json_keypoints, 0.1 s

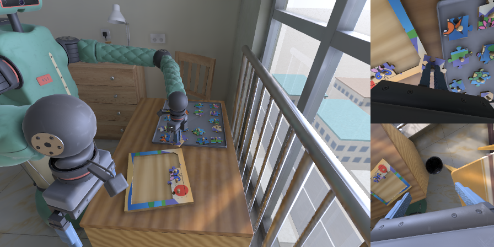R 828 -595 324, 0 0 -100, 0 -100 0, 110. L 821 -29 71, -1 0 -100, 22 97 0, 10. Base. Camera 1053 -779 702, -21 80 -56, 96 26 2
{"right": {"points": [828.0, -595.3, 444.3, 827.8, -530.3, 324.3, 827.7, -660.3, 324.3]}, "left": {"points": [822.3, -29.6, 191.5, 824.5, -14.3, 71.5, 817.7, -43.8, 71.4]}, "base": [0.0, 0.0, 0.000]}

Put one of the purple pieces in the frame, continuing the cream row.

{"right": {"points": [828.0, -595.4, 444.1, 827.9, -530.4, 324.1, 827.9, -660.4, 324.1]}, "left": {"points": [831.4, -90.0, 187.5, 829.5, -79.7, 67.5, 832.5, -99.7, 67.5]}}
